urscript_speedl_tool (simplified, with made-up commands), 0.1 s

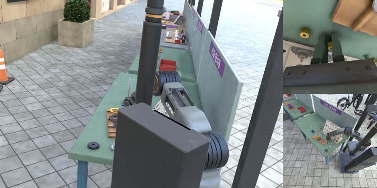R 58 747 1302, 17 97 15, -67 1 75, 12. Base. Camera 1617, 4 37 93, 99 -11 0

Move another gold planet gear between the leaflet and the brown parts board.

speedl(in_tool([0.001, 0.001, 0.014, 0.00, 0.00, 0.00]), a=5)
rq_move(233)
set_base([0.000, 0.000, 0.00])
